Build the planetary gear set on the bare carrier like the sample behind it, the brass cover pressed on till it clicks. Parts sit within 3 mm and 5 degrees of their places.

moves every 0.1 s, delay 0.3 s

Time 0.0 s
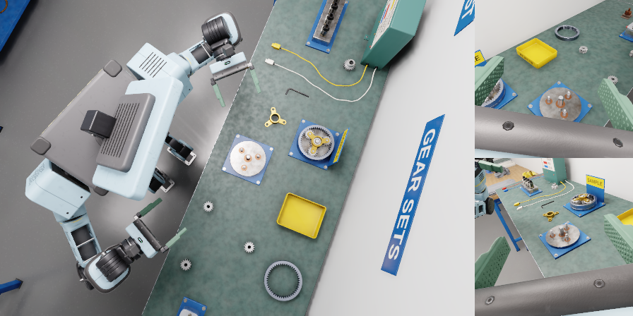C580 R449739245574516565567497425110e368794193 L501733334536532412407521470110e487783419

hold
B500502500
B500506500
B500511500
B500517500
B499523500
B499528500
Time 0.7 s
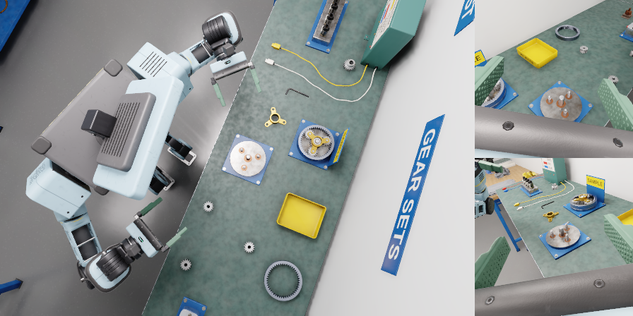C580 R449739246574516565567498425110e369794194 L501732335536532412407521470110e488783419

B499531500
B500534500
B500535500
B499536500
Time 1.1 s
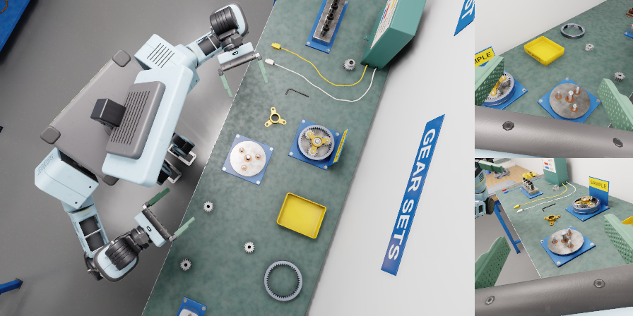C580 R456739255574516565567498425110e374794201 L508732343536532412407521470110e494783427

B499536500
B499535500
B499532500
B499529500
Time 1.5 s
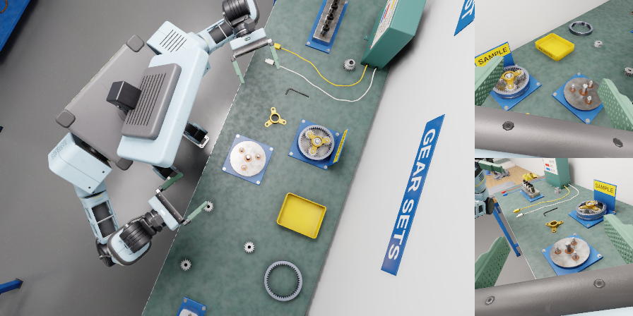C580 R465739267574516565567498425110e384794213 L517733356536532412407521470110e503783438

B500525500
B500521500
B500516500
B500510500
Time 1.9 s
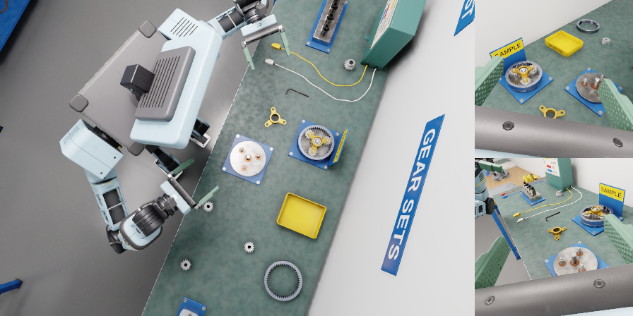C580 R473739276574516565567498425110e392794224 L525733365536532412407521470110e511783450

hold
hold
hold
hold
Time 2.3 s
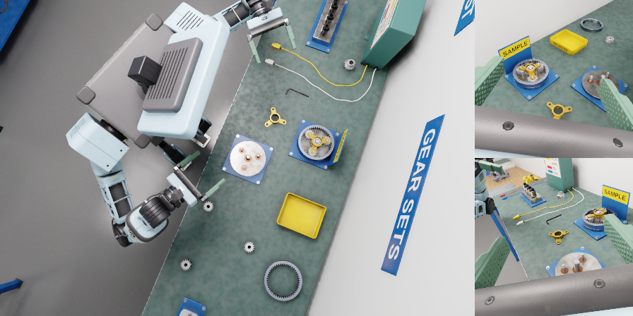C580 R477739282574517565567497425110e397794230 L529733371536532412407521470110e516783455

hold
hold
R500501500
R501504501499500502500
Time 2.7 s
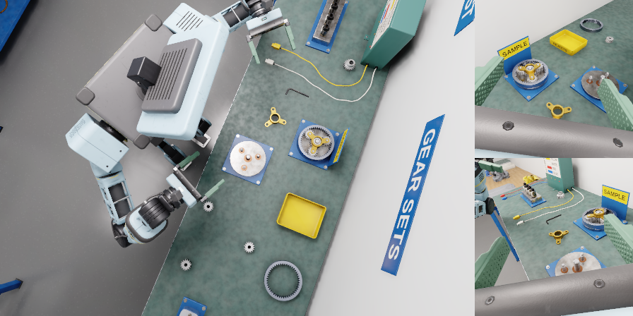C580 R477739282574516565567498425110e396794229 L529733371536532412407521470110e516783455

R503508504497501504500e498492495
R505511505496501505500e495487492
R506516505495502507500e495485492
R506521504494503509500e494483491
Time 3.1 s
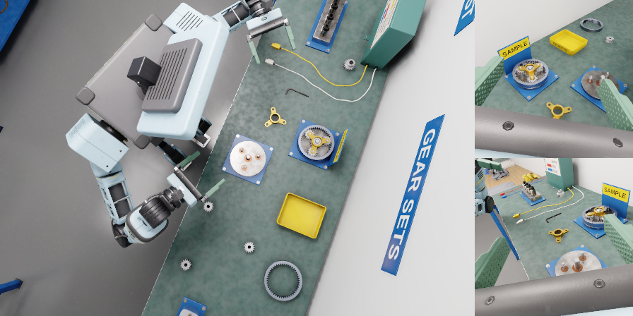C580 R477740282574518565567498425110e397794229 L529733371536532412407521470110e516783455

R506525502493503510500e492480490
R505529500492504511500e490478489
R504532496492506512500e488476489
R502534492492507513500e487475490
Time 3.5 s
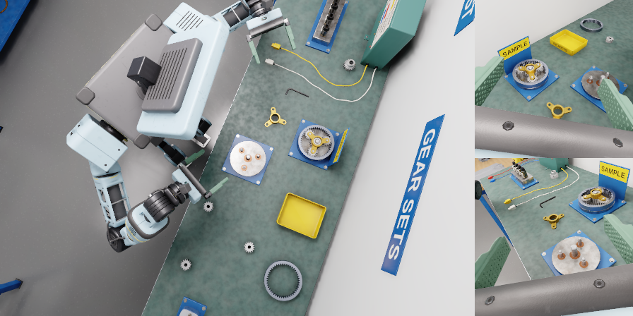C580 R480746284573530561565499424110e395788226 L529732371536532412407521470110e516783455

R500536487492508513500e484474491
R497537483492510513500e482474492
R494537479492511513500e481475493
R492535476493511512500e481477495
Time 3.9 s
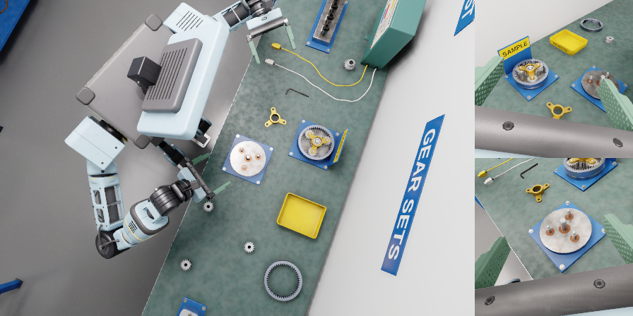C580 R482762282570551549557501418110e390778222 L529732371536532412407521470110e516783455

R490533474494511511500e480479496
R487531473495511510500e479481498
R486527474496511509500e480484499
R486523476496510508500e483486500
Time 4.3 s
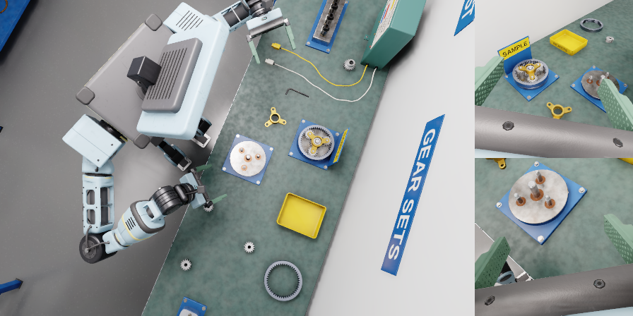C580 R479777273566568532543501410110e382768219 L529733371536532412407521470110e516783455

R487521479497509507500e486489501
R488517482498508505500e485491501
R490513486499506504500e489493501
R492508490499505503500e493495501
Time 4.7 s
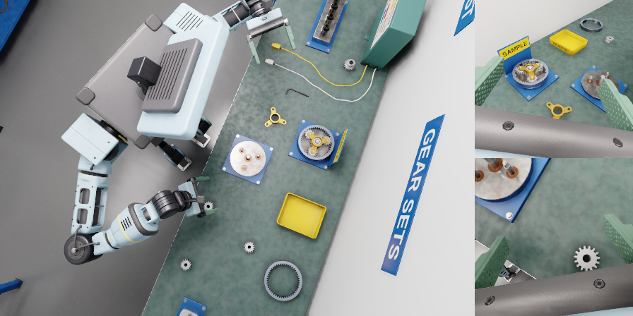C580 R474789262561577518528500404110e373761218 L529732371536532412407521470110e516783455

R495505494
hold
hold
hold
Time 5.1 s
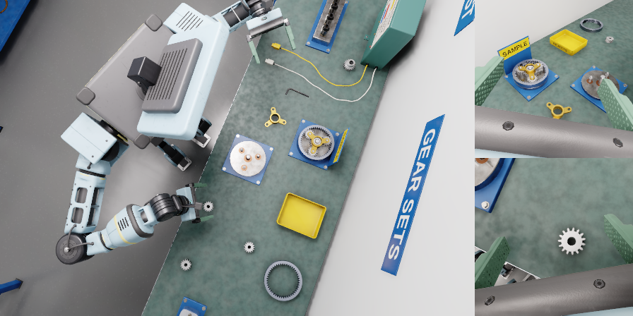C580 R470793257558581512519500402110e368757219 L529732371536532412407521470110e516783455

R502510494500500500460
R504519489500500500460
R504522490500500500462
R502519494
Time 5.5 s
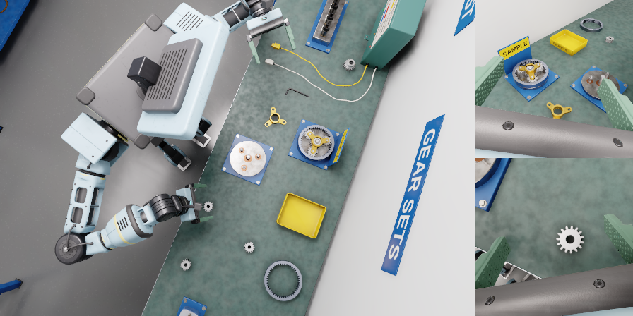C580 R470794256558581512519500402110e368757219 L529733371536532412407521470110e516783455

R501512497
hold
hold
hold
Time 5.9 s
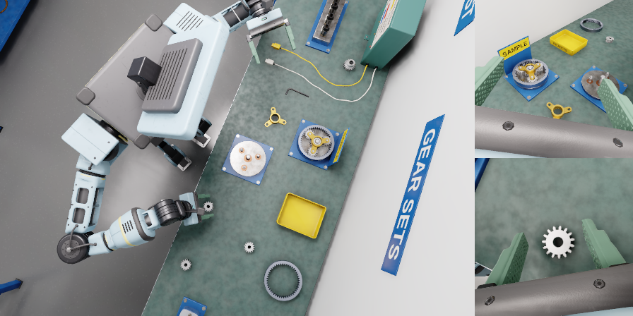C580 R471802253558581512519500402064e367761219 L529733371536532412407521470110e516783455

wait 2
R500507501
R500514501
R500516500
R500512500
R499507500
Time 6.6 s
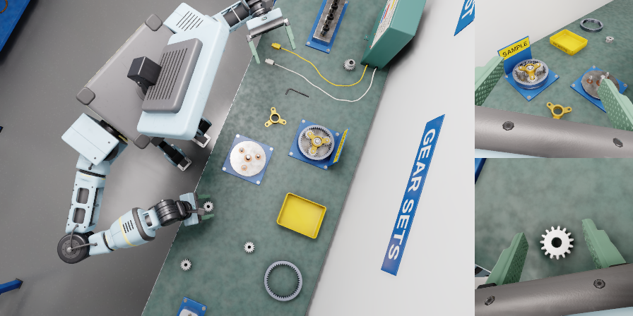C580 R471804252558581511519500402064e367761219 L529733371536532412407521470110e516783455

R500502500
hold
hold
R500500500500500500460
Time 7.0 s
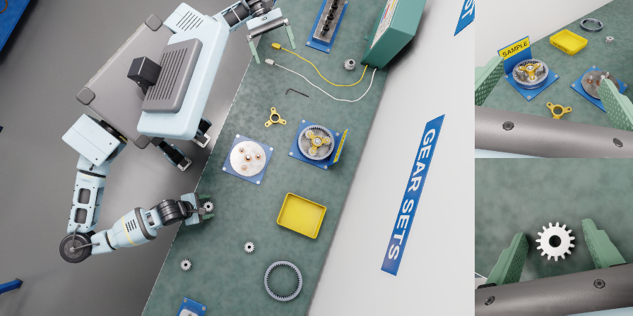C580 R471809252558581512519500402064e367763220 L529733371536532412407521470110e516783455

R500500500500500500460
R500500500500500500460
R500500500500500500460
R500500500500500500490
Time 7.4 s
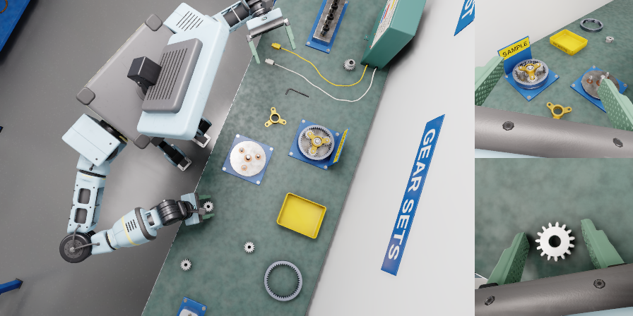C580 R471809252558581512519500402054e367764220 L529733371536532412407521470110e516783455

R500500500500500500490
R500493500500500500490
R500480500500499500500e501489499
R506467503500497500500
R515459509500494500500
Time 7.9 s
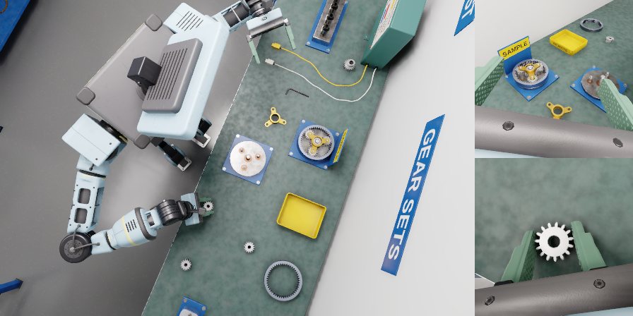C580 R471809252558581512519500402040e367764220 L529733371536532412407521470110e516783455

R526461516500492500500
R535470523499491500500
R539481529500492500500e553493499
R539490534500492500500e554496503
